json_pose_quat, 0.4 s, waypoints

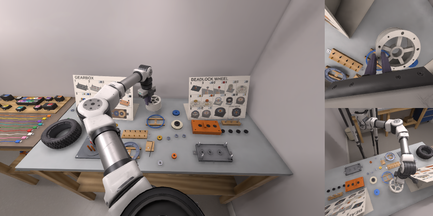R 865 97 126, 1 0 -100, 76 -65 0, 14. Base. Head 0 42. Camera 254 0 626, 74 0 -67, 0 -100 0
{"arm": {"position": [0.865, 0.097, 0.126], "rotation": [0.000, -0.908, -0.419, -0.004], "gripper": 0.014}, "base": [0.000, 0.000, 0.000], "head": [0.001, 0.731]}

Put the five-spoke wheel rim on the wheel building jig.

{"arm": {"position": [0.764, 0.206, 0.151], "rotation": [-0.001, -0.903, -0.429, -0.002], "gripper": 0.000}}
